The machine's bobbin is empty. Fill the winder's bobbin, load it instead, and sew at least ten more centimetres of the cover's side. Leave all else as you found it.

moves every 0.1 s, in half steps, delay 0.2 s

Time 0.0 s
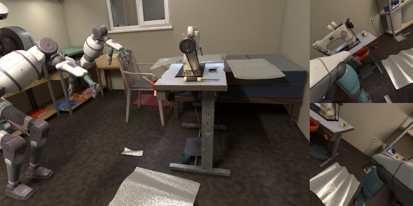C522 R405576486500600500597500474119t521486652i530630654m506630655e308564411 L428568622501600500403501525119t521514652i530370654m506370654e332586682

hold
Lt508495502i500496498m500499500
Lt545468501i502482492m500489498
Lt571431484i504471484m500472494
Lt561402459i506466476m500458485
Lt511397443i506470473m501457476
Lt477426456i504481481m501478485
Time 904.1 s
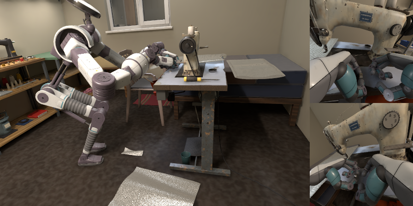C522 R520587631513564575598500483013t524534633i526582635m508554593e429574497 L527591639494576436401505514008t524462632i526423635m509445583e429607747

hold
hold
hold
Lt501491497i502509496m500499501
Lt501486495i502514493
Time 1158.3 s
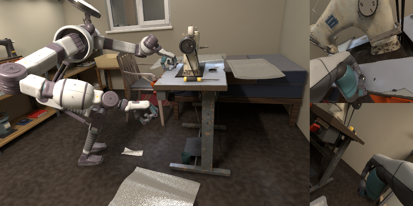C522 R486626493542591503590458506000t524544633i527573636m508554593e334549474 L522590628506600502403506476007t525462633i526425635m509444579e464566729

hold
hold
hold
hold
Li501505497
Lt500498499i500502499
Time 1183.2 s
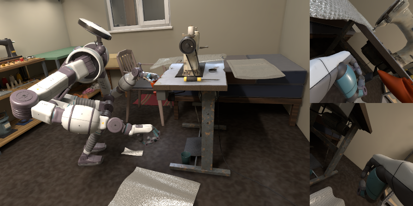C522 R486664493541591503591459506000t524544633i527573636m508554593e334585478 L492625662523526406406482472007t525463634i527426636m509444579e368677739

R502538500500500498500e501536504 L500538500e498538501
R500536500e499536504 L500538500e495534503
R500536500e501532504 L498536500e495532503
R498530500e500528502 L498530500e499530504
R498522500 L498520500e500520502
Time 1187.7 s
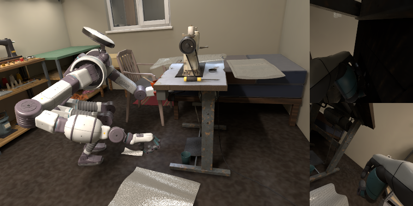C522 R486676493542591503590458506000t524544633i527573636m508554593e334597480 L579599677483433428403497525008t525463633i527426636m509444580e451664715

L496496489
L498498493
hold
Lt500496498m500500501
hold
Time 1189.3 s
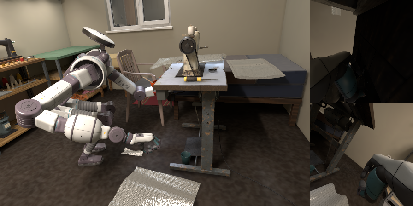C522 R486676493542591503590458506000t524544633i527573636m508554593e334597480 L578598674483433428403497525008t525463633i527426636m509444580e450665714

L498500500
L499500498
L499502498
hold
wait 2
L500498498
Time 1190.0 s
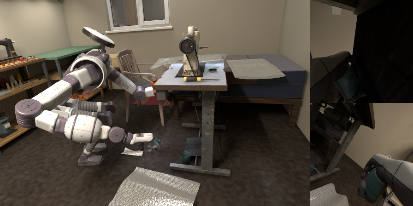C522 R486676493542591503590458506000t524544633i527573636m508554593e334597480 L577598674483433428403497525008t525463633i527426636m509444580e450665714

hold
hold
Lt499496499
hold
hold
L499500498
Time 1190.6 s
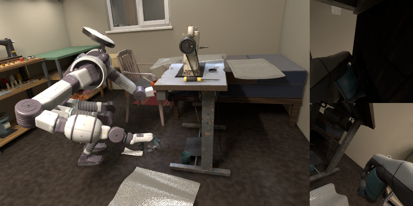C522 R486676493542591503590458506000t524544633i527573636m508554593e334597480 L577598673483433428403497525008t524463633i527426636m509444580e450665714

hold
hold
hold
L500500498
L499500498
hold
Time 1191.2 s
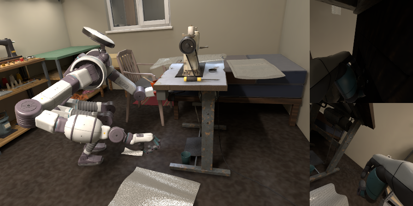C522 R486676493542591503590458506000t524544633i527573636m508554593e334597480 L577598673483433428403497525008t524463634i527426636m509444580e450665714

hold
hold
L500500498
hold
hold
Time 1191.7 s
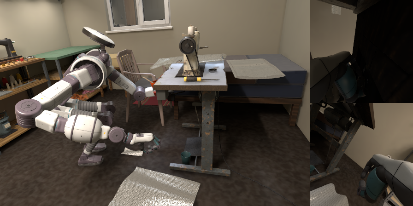C522 R486676493542591503590458506000t524544633i527573636m508554593e334597480 L577598673483433428403497525008t524463634i527426636m509444580e450665714

L500500498
hold
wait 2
L499500498
hold
hold
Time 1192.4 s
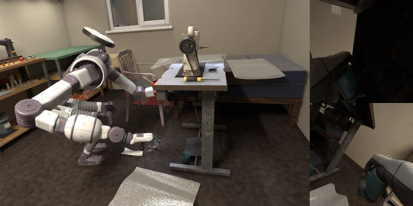C522 R486676493542591503590458506000t524544633i527573636m508554593e334597480 L577598673483433428403497525008t524463634i527426636m509444580e450665714

L501500496500504500500
L501500496500508500500
L501500496500508500500
hold
L499500498
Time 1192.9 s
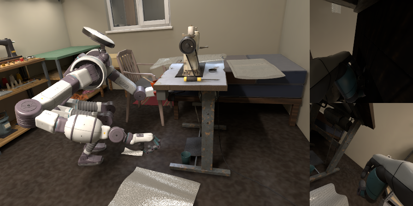C522 R486676493542591503590458506000t524544633i527573636m508554593e334597480 L577598672481433428404497528008t524463633i527426636m509444580e451664714

hold
hold
L499498498500504500500
L501498496500508500500
L501498496500508500500
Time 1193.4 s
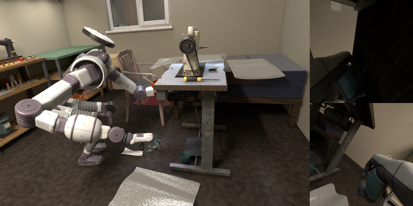C522 R486676493542591503590458506000t524544633i527573636m508554593e334597480 L577598672480433429405497530008t525463633i527426636m509444580e452664714

hold
L499500498
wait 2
L497500495500496500500t501494498i501506498
L497500495500492500500t501492497i501507497
Lm500500499
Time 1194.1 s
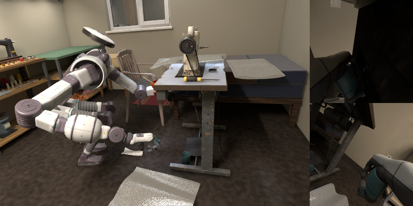C522 R486676493542591503590458506000t524544633i527573636m508554593e334597480 L577598672478433429405497532008t525463634i527426636m509444580e453662714

L497498495i501508497
hold
hold
L498498493507500498500
L498498493511500496500
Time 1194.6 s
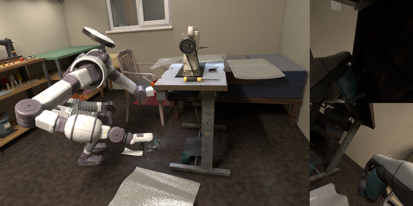C522 R486676493542591503590458506000t524544633i527573636m508554593e334597480 L577598672480433429405497530008t525463633i527426636m509444580e451664714

hold
L498498493
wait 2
L499498496
L499498498e500498508
hold
L499498498
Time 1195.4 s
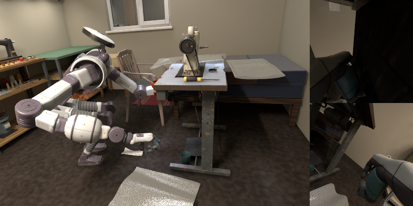C522 R486676493542591503590458506000t524544633i527573636m508554593e334597480 L577598672479437426405497530008t525463634i527426636m509444580e452662717

hold
hold
hold
L500498500
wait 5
L500498502
hold
hold
Lt500496498i501504498
Lt501500500i500501500
Lt500501500i500499500
hold
Lt500502500i500498500
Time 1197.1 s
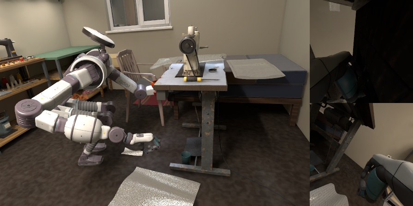C522 R486676493542591503590458506000t524544633i527573636m508554593e334597480 L577598673479437426405497530008t525463634i527426636m509444580e452662717

Lt500502500
Lt500505500i499493500m500501504
Lt499503500i499493499m500501508
Lt499501500m500501509
Lt499498499m500500507
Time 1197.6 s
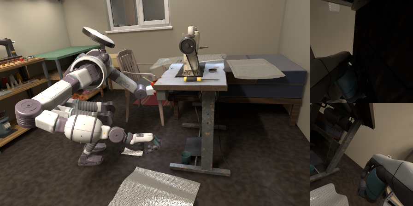C522 R486676493542591503590458506000t524544633i527573636m508554593e334597480 L577598673479437426405497530014t525467634i526421636m509445582e452662717

Lt500498500m500500505
Lt500499500
Lm500500502
hold
hold
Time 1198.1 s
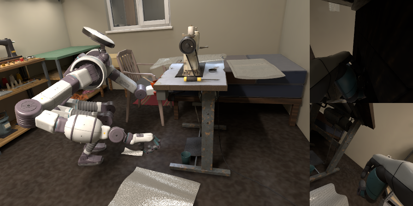C522 R486676493542591503590458506000t524544633i527573636m508554593e334597480 L577598673479437426405497530014t524466633i526417635m509446593e452662717

L501502504
L504504509
L505508515
L504512519
L505526532493494502500
L506538543487490503500
L506550543487492503500
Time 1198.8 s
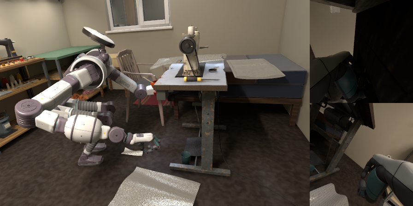C522 R486676493542591503590458506000t524544633i527573636m508554593e334597480 L578601677480436426404497528014t524466633i526417635m509446593e452662718

L506544534491496502500
L505536522
L505524514
L502510507
hold
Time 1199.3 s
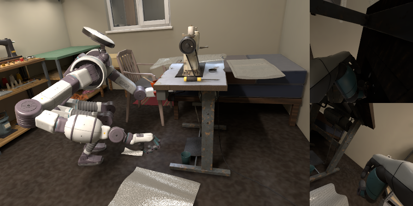C522 R486676493542591503590458506000t524544633i527573636m508554593e334597480 L580610685484431430403497525014t524466633i526417635m509446593e450664716

hold
hold
L490512483508502502500
L476526463518504504500
L460540443527506507500
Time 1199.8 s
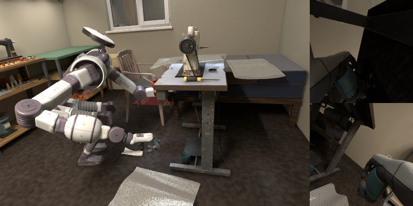C522 R486676493542591503590458506000t524544633i527573636m508554593e334597480 L579612683484433428403496526014t524466633i526417635m509446593e450665717

L448546434535506508500
L433554435539502507500e434532562
L421554442542496506500
L411552452541490502500
L404548463539486499500
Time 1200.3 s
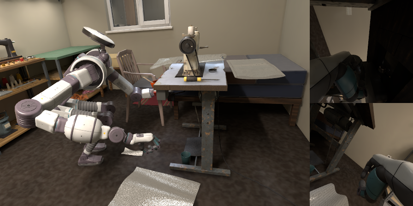C522 R486676493542591503590458506000t524544633i527573636m508554593e334596480 L563626667487457411404482522014t524466633i526417635m509446593e436672728

L397548475536482496500
L392546487532480493500
L388544494529478490500
L387540500527476490500
L387536500525478490500
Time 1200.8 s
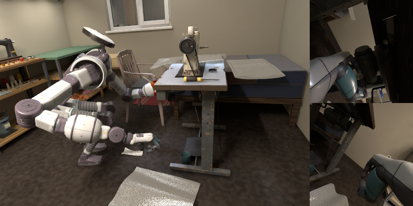C522 R486676493542591503590458506000t524544633i527573636m508554593e334596480 L540637662502483402402482501014t524466633i526417635m509446593e408678748

L385530499523480491500
L384520493523488497500
L383506489526492504500
L387482490528494511500e420512491
L394464495529492515500
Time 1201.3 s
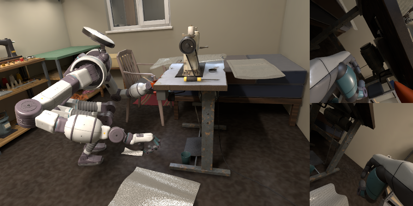C522 R486676493542591503590458506000t524544633i527573636m508554593e334596480 L511644661517504402402488483014t524466633i526417635m509446593e379679758

L415456504527492517500
L438464510520492513500
L467480509512496509500
hold
L502500500
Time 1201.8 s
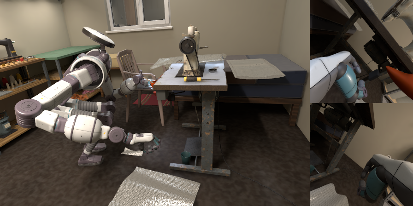C522 R486676493542591503590458506000t524544633i527573636m508554593e334596480 L492637662523525406406482472014t524466633i526417635m509446593e369681756

L502502499500500500500
hold
L500500500
hold
R500498500 L500498500
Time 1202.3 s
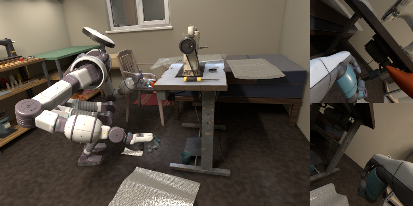C522 R486676493542591503590458506000t524544633i527573636m508554593e334597480 L492637662523525406406482472014t524466633i526417635m509446593e369681756

R500492500e498494500 L500492500e501496494
R500480500e498486500 L500480500e502492490
R500468500e496474499 L500468500e503482486
R500456500e497464497 L500456500e507474487
R500444500e495456497 L500444500e511468488
R500438500e493454496 L500436500e514464491
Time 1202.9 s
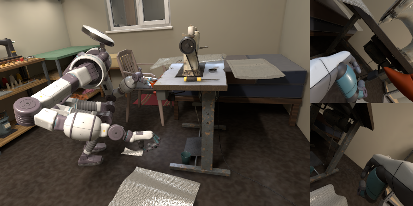C522 R486669493542591503590458506000t524544633i527573636m508554593e334592479 L492630662523525406406482472014t524466633i526417635m509446593e370678754

R500444500e495458497 L498442500e508460492
R500448500500500498500e495460497 L498448500e503458495
R500454500e497464497 L500454500e498458493
R500454500e497464497 L500452500500500498500e498456493
R502454500e499464496 L500454500e496454493
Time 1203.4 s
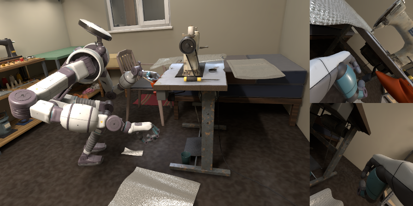C522 R486656493543590503590457506000t524544633i527573636m508554593e332581478 L492617662523525406406482472014t524466633i526417635m509446593e372668752

R500452500e497462495 L500452500e497454495
R500456500e497464497 L500456500e495454495
R500458500e497466497 L500458500e493454494
R500456500e499466498 L500458500e494454492
R500458500e499466498 L500458500e493454494
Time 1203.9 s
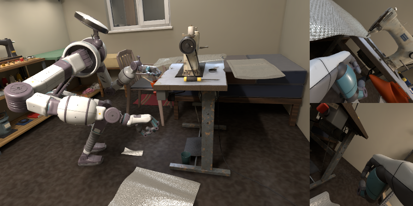C522 R486644493543590503590457506000t524544633i527573636m508554593e332572477 L492605662523525406406483472014t524466633i526417635m509446593e371656750

R500462500e499468498 L502460500e493454494
R500460500e499468498 L502460500e493452494
R500456500e499464498 L500458500e493452494
R500458500e499464498 L500458500e491454494
R500460500e500468498 L500462500e492454492
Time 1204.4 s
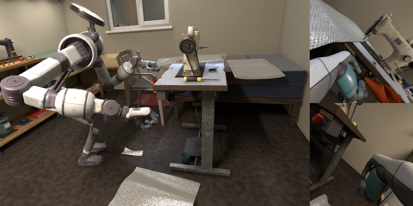C522 R486634493543590503590457506000t524544633i527573636m508554593e331563477 L492594662523525406405483472014t524466633i526417635m509446593e370644749

R500466500e500470500 L502468500500500502500e490456491
R500476500500500502500e500476500 L500476500e486460490
R500486500 L500486500e490476491
R500496500 L500498500e493492494
Le499502498
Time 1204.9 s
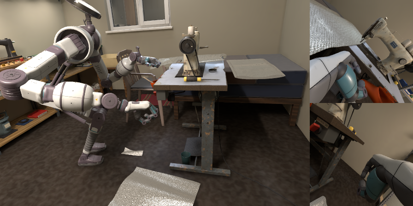C522 R486626493542591503590458506000t524544633i527573636m508554593e331557477 L492587662523525406406482472014t524466633i526417635m509446593e367634747

hold
hold
hold
hold
Lt513494502i499490505m499500506
Lt542474500i500465511m498490534
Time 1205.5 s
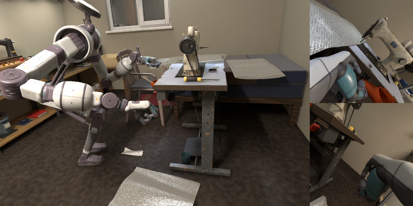C522 R486626493542591503590458506000t524544633i527573636m508554593e331557477 L492587662523525406406482472014t524466633i526417635m509446593e367634747

Lt556452487i502428498m497440561
Lt545436470i510425482m498386538
Lt511434459i510452478m500387498
Lt489452466i509483488m501434475
Lt486475481i505493493
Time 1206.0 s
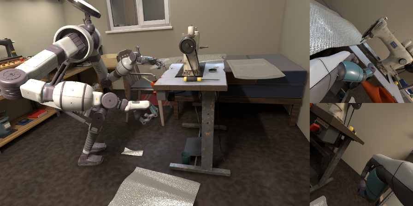C522 R486626493542591503590458506000t524544633i527573636m508554593e331557477 L492587662523525406406482472041t589408616i531336632m505357655e367634747

Lt492494498i499505506m500503502
Lt497515512i490541528m499546521
Lt489534518i488582535m500604506
Lt476549512i493596519m502610460
Lt461554497i499570501m503569440
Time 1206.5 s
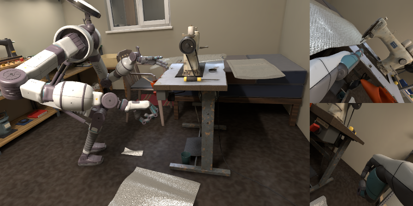C522 R486626493542591503590458506000t524544633i527573636m508554593e331557477 L492587662523525406406482472009t573382601i529353645m505352652e367634747

Lt470536492i502535495
Lt481521493i501510497
Lt491504495i500502499m500501495
L502498500t498502499i501506498
L519490505t498502498
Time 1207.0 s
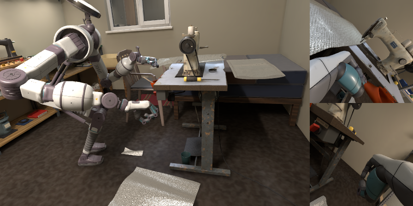C522 R486626493542591503590458506000t524544633i527573636m508554593e331557477 L492587662523525406406482472000t532443601i526438654m508445594e367634747

L540480512500500502500t498502498i500503499
L567468520i500501500
L586462527501500502500i500499501
L596454529501500502500i500499501
L598454530499502504500
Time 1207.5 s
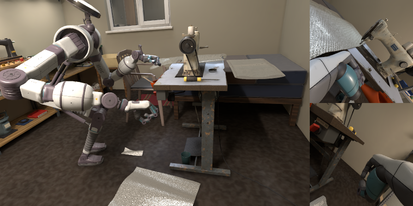C522 R486626493542591503590458506000t524544633i527573636m508554593e331557477 L504582665522525406406481472000t530446600i526440654m508446593e380631748

L598454530
L598454530500502502500
L595454531498506501500
L596454535497510503500
L596458544497516503500
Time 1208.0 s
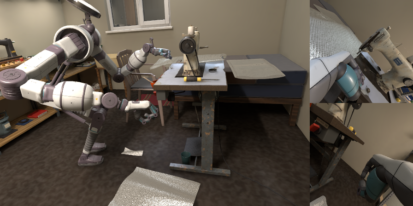C522 R486626493542591503590458506000t524544633i527573636m508554593e331557477 L528570673518525405405478476000t530446600i526441653m508446593e405621750

L595462551498522501500
L595468558502526500500
L595472558507530498500
L599474548509528496500
L605478535511524496500
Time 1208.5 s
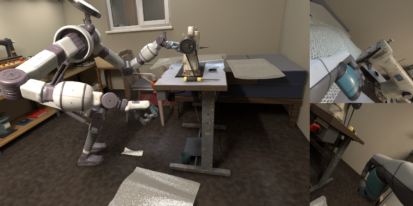C522 R486626493542591503590458506000t524544633i527573636m508554593e331557477 L552561685498526403403477496000t530446600i526441653m508446593e430602751

L607478517511518496500
L608478503511512496500
L607480484511508496500
L606480470511504496500
L600484452509502496500
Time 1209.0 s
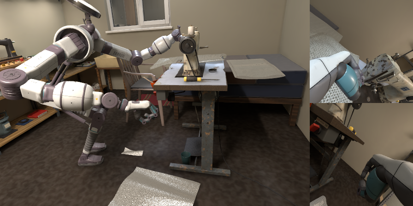C522 R486626493542591503590458506000t524544633i527573636m508554593e331557477 L575556690483532407403479511000t530446600i526441653m508446593e455575740

L592488442
L574492442505496497500
L555496451
L531500473
hold
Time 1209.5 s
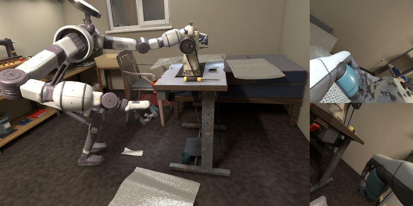C522 R486626493542591503590458506000t524544633i527573636m508554593e331557477 L597552678481536409403481513000t530446600i526441653m508446593e471547721

hold
L502502500
hold
hold
hold
